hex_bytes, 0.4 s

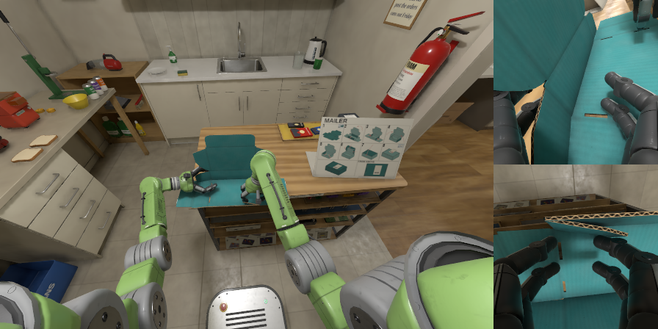R 29 652 391, -11 99 9, -99 -11 -4, 41, tips 18 -29 147, 18 29 146, -18 29 146, -18 -29 146. L -173 645 490, 88 28 39, 27 38 -88, 67, tips 18 42 147, 18 -42 146, -18 -41 147, -18 42 146. Base. Head -6 48. Camera 1549, 0 74 67, 100 0 0

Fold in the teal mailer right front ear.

64D7436AD775763826ABA8008008008008008008008008008008008008008008008008008007AE80080080080080080080080080080080E801800800800800800
